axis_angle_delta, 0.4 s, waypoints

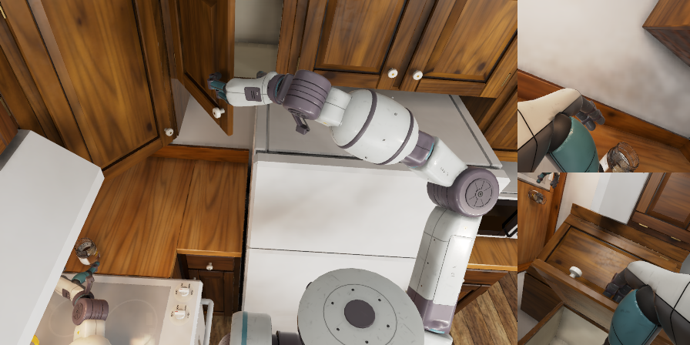R 590 259 885, 95 19 -24, -22 97 -13, 90, tips 22 2 153, 29 113 155, 5 113 154. L 399 830 161, 89 9 -45, 11 -99 0, 103, tips 21 4 153, 30 -120 155, 6 -119 154. Camera -206 219 1387, 68 -3 -73, 3 -100 7

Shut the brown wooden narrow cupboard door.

right position: 5.3 -6.4 0.2; rotation: -0.11 0.55 -0.83 8.5; gripper: 9.0; thumb: 0.0 0.0 0.0; index: 0.0 0.0 0.0; middle: 0.0 0.0 0.0
left position: 0.0 0.0 0.0; rotation: 0.93 -0.34 0.09 0.1; gripper: 10.3; thumb: 0.0 -0.1 0.0; index: 0.0 0.0 0.0; middle: 0.0 0.0 0.0
